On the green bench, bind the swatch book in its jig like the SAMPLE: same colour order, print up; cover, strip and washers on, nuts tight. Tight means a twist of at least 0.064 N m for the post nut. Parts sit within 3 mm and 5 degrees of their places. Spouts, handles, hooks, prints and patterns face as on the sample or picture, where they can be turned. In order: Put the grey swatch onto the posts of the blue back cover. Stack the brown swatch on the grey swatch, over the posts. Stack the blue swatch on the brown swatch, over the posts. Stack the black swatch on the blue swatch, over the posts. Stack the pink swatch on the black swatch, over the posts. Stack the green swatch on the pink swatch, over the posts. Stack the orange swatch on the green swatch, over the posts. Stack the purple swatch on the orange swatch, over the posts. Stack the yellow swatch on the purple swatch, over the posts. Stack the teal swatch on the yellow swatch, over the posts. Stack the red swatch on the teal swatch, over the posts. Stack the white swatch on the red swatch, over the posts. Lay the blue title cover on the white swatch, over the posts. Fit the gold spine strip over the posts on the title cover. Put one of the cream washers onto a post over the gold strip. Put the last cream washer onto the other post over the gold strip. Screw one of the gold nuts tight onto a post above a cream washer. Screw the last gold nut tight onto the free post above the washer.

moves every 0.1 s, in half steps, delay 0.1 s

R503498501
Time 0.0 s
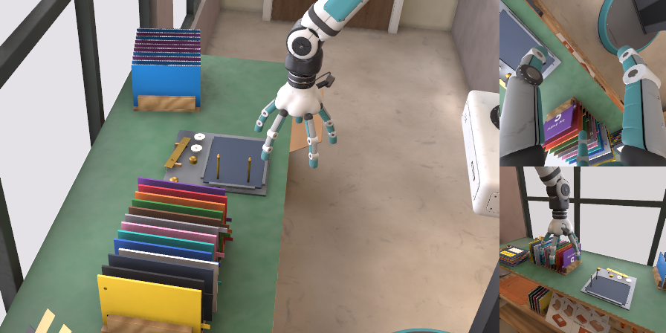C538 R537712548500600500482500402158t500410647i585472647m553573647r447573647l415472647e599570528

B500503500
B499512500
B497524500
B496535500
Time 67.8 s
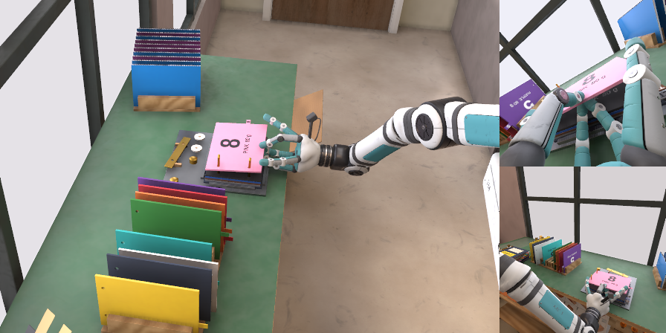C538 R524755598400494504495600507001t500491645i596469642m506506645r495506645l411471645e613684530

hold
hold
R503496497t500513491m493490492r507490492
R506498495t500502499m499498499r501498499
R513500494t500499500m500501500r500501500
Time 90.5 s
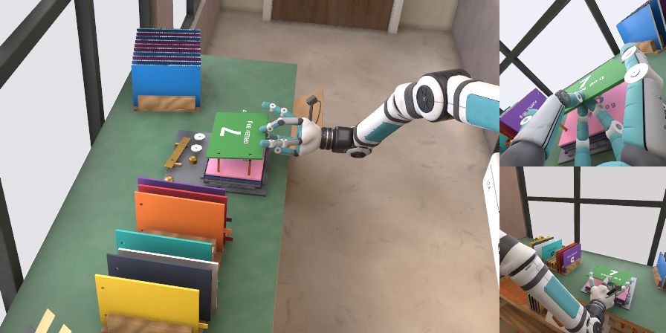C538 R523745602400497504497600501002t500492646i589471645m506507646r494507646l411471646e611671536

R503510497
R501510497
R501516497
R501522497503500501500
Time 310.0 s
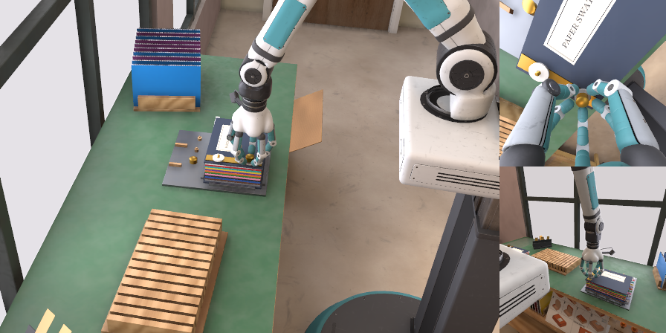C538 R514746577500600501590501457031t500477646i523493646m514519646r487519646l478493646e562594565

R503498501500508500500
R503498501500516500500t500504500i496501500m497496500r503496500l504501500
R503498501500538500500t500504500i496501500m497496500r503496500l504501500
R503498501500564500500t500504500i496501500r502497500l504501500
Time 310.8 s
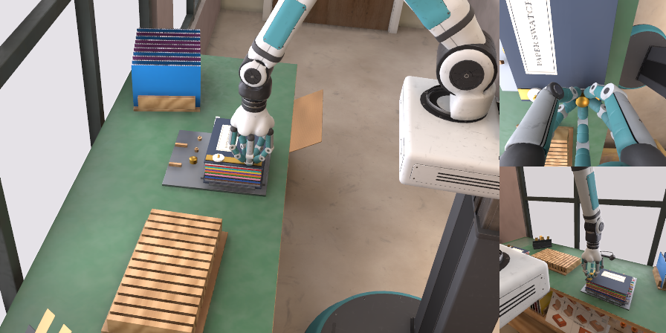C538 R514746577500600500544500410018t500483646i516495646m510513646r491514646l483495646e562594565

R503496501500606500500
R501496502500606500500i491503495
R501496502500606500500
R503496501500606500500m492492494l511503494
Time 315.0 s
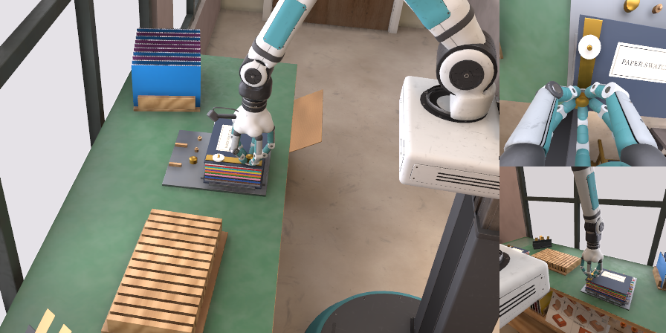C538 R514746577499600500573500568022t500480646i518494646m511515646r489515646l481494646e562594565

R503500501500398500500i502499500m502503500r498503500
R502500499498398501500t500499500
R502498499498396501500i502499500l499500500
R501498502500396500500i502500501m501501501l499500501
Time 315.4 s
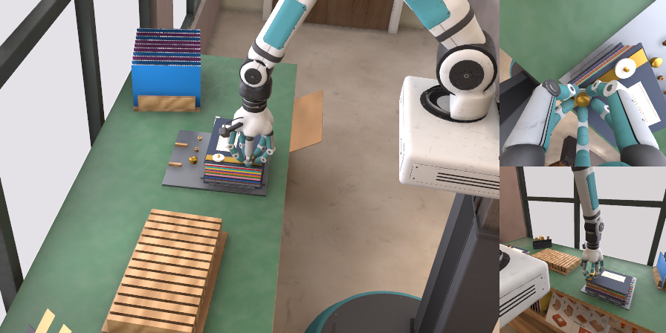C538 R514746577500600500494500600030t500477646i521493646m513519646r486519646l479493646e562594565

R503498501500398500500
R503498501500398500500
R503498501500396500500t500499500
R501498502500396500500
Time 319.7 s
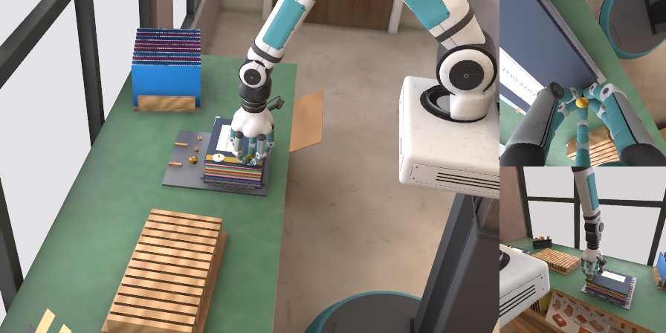C538 R514747577500600500478500403017t500484645i515494646m510513646r490513645l485495646e562595565

R501498502500608500500
R503498501500608500500
R503498501500606500500
R503498501500606500500
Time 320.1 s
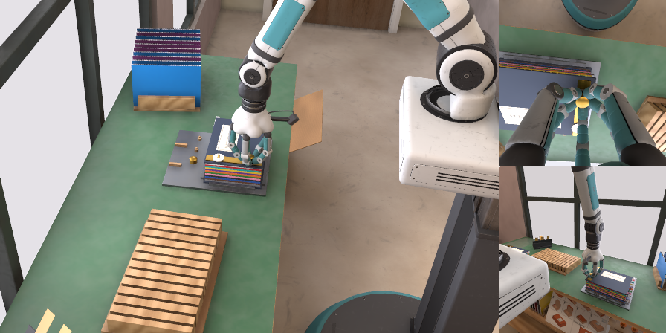C538 R514747577500600500414500448017t500484645i515495646m510513646r490513645l485495646e562595565

R503498501500608500500
R503498501500608500500
R503498501500606500500
R503498501500606500500
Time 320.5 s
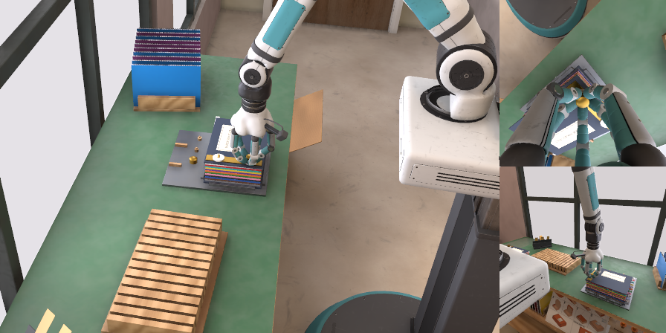C538 R514747577500600500403500526017t500484645i515494646m510513646r490513645l485495646e562595565

R503498501500606500500
R503498501500606500500
R503498501500604500500
R503498501500602500500
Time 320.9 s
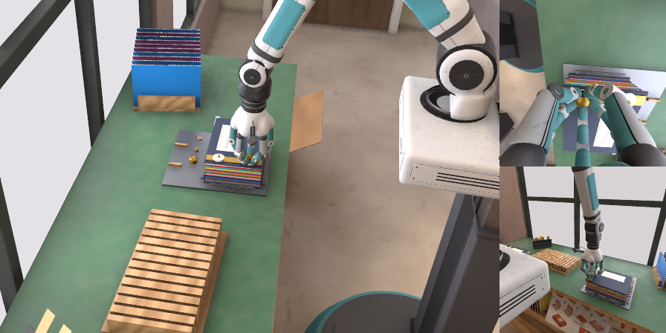C538 R514747577500600500451500587017t500484645i515495646m510513646r490513645l485495646e562595565

R503498501500602500500
R503498501500602500500
R503498501501602502500
R503498501501602502500
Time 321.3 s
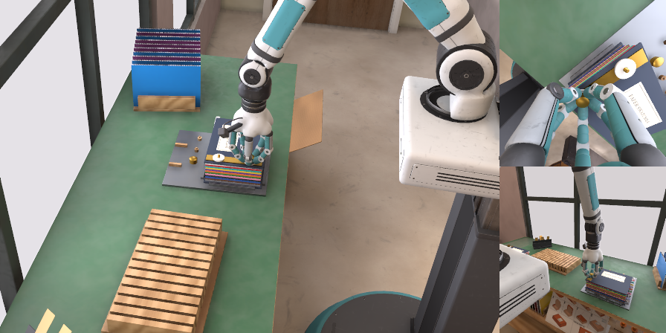C538 R514747577500600500525500597017t500484645i515494646m510513646r491514645l485495646e562595565

R503498501500602500500
R501498502500602500500
R503498501500604500500i485509490m487488490r505485492l518503490
R503498501500598500500m486489490l518501490
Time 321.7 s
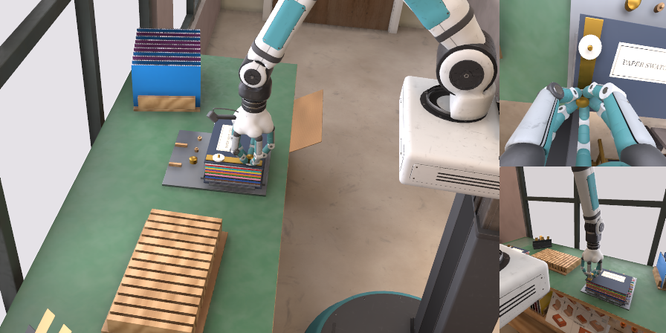C538 R514747577500600500585500553016t500484645i515492646m512511646r493515645l484498646e562595565

R503498501500586500500
R503498501501568502500i485511490m484491490r504485492l519499490
R503500501501536502500
R502500499500510500500m482492490r504485491l520498490
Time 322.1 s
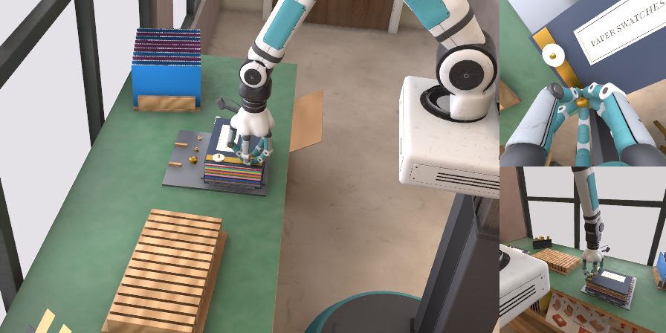C538 R514747577500600500600500499016t500484645i515494646m513509646r491514646l483498646e562595565

hold
Rm481493490r504485491l520497489
hold
Rt500505497i490505494m489495494r503491495l512500494
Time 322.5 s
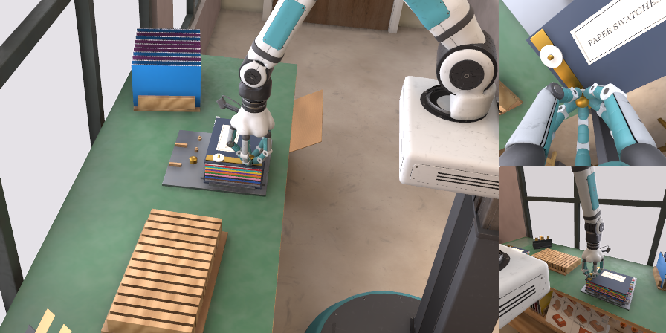C538 R514747577500600500600500498016t500484645i516495646m511511646r491514645l484496646e562595565

R501498502t500501499i498501499m501497499r501499499l502501499
Rt500499500i500499500m503498500r500501500l499501500
Ri501500500m503499500r499501500l499500500
Ri501500500l499499500
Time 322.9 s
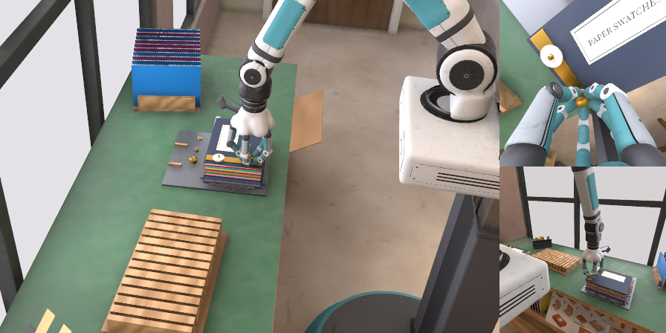C538 R514747577500600500600500498019t500482646i516494646m511512646r491515646l483496646e562595565

Rt500499500i502500500m502500500r499501500l499499500
Rt500496500i504499500m503502499r497503500l496498500
Rm503503499r497503500
Ri503499500m502504500l496499500
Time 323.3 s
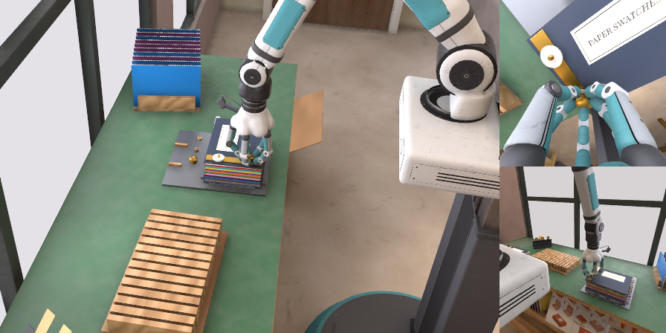C538 R514747577500600500600500498024t500480646i519494646m514513646r489517645l480495646e562595565

Rt500498500i503499500m501505501r498501501l498499500
Rm500504501l499499500
R503494501t500499501m499503501r499501501l499499500
R502488499t500499501i501500501
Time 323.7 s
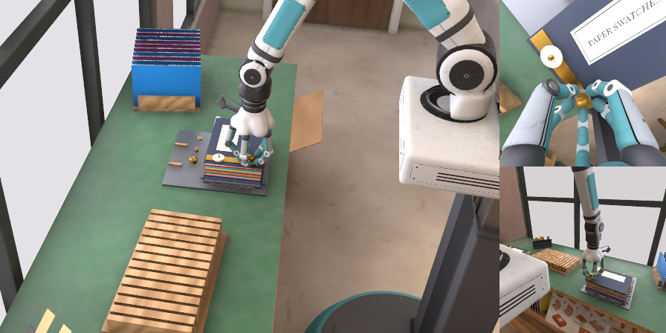C538 R514747577500600500600500498030t500477646i522493646m515518646r487519646l478494646e562595565

R502482499r499500500
R503482501l500499500
hold
hold
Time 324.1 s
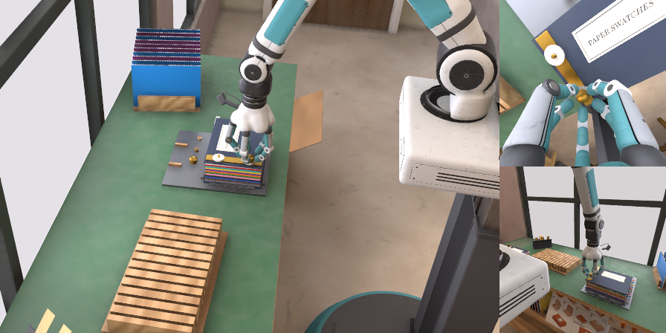C538 R514743577500600500600500498031t500476647i523493647m514519647r486519646l477493646e564593565

hold
hold
R501490502t500499500i501499500m500501500r499501500l499500500
R495482504500502500500
R481480511t500499500
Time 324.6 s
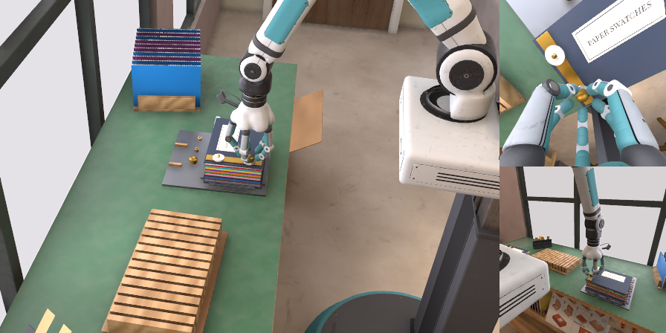C538 R514742577500600500600500498032t500476647i523493647m514519647r486519646l477493646e564592565

R464482518500502500500
R444488527500502500500
R430496535500502500500
R420508542500504500500
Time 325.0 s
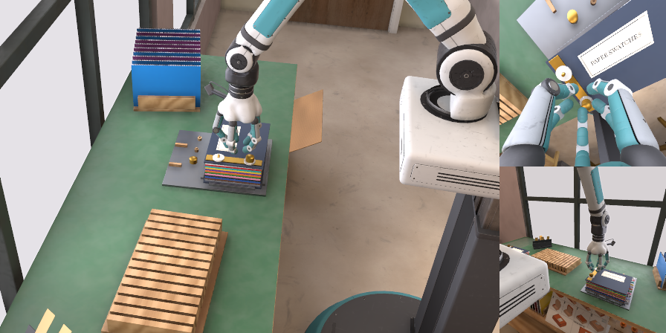C538 R504740582500600500600500496033t500475647i524492647m514520647r485520647l477493646e563594566

R415516544
R414524542498504501500
R416530542
R426538539501504502500
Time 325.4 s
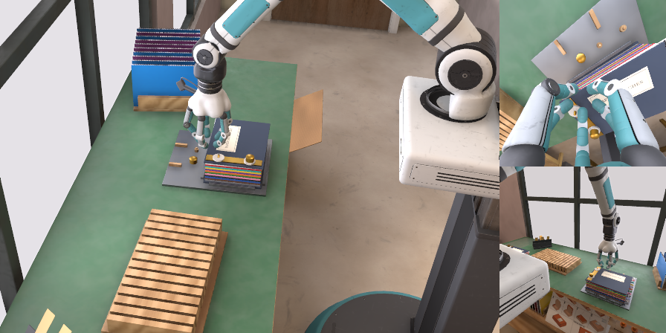C538 R485744591501600499600499493034t500475647i524492647m514520647r485520647l476493646e554606570

R440542533
R460544524501502502500
R477540517501502502500
R491530509
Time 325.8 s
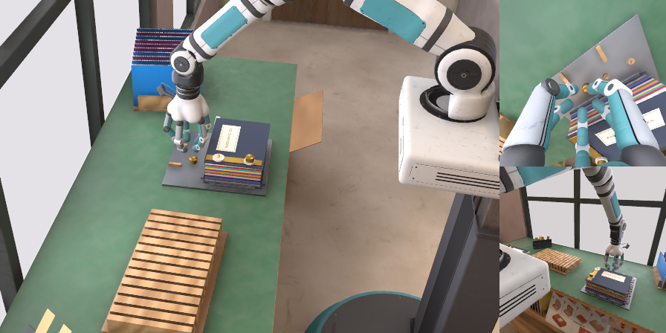C538 R473754598501600500600499491034t500475647i524492647m514520647r485520647l476493646e546621574

R499520503
R503510501
hold
hold
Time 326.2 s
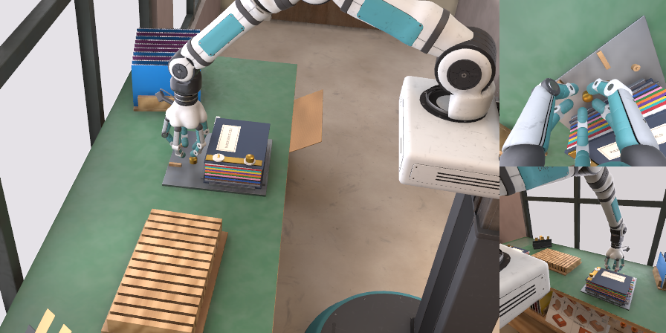C538 R472758598500600500600500491034t500475647i524492647m514520647r485520647l476493646e544626575

hold
Rm502503500r498503500l503501501
hold
Rr498504500l503501500
Rm502503500r498503500l503501500
Rl503501500
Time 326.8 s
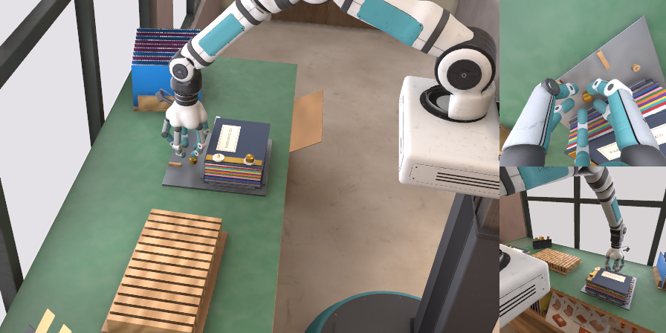C538 R472758598500600500600500491038t500475647i524492647m516522647r483523646l479493647e544626575

Rl503501500
Rl504501499
hold
hold
